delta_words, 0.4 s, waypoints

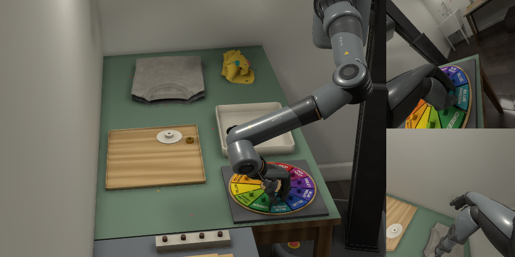R -92 701 2014, 0 100 0, -98 0 18, 96, tips 17 -13 122, 29 106 123, 6 107 125, -18 107 121. L 208 1149 1473, 9 100 4, -77 9 -63, 8, tips 17 -33 123, 24 -58 124, 6 -58 125, -14 -43 56. Base. Camera 1189, -2 52 85, 100 3 0

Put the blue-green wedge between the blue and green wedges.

R right 0 L right 0 open 12t500507501i501495500m500493500r500503508 B500500500
